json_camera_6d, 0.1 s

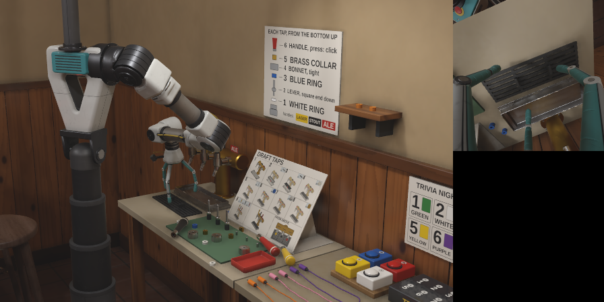R -208 173 2569, 6 92 39, 32 -39 86, 139, tips 0 -76 200, 66 38 200, -66 38 200. Base. Camera 882, 0 -97 -25
{"arm": {"position": [-0.208, 0.173, 2.569], "rotation": [-0.944, -0.073, 0.321, 0.323, -0.390, 0.862], "gripper": 0.139, "thumb": [0.000, -0.076, 0.200], "index": [0.066, 0.038, 0.200], "middle": [-0.066, 0.038, 0.200]}, "base": [0.000, 0.000, 0.000]}

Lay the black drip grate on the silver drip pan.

{"arm": {"position": [-0.220, 0.172, 2.569], "rotation": [-0.855, -0.129, 0.502, 0.513, -0.352, 0.783], "gripper": 0.140, "thumb": [0.000, -0.076, 0.200], "index": [0.066, 0.038, 0.199], "middle": [-0.066, 0.038, 0.200]}, "base": [0.000, 0.000, 0.000]}
